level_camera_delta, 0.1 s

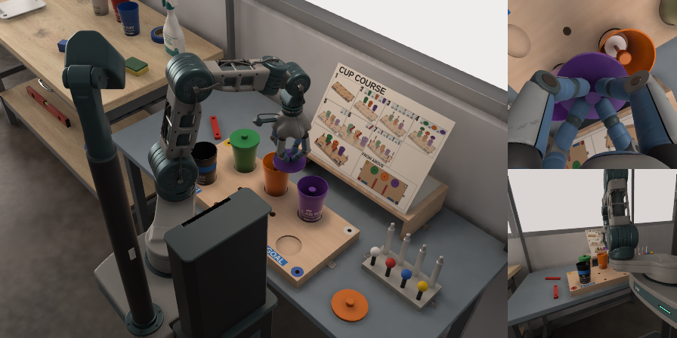R 103 1039 1192, 0 100 0, 58 0 81, 17, tips 0 -18 157, 18 0 157, 0 18 156, -17 0 157. Base. Camera 1226, 0 68 74, 100 0 0

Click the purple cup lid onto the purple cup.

R500500501500500500485t500508496i486500493m500489494r514500493 B450499515
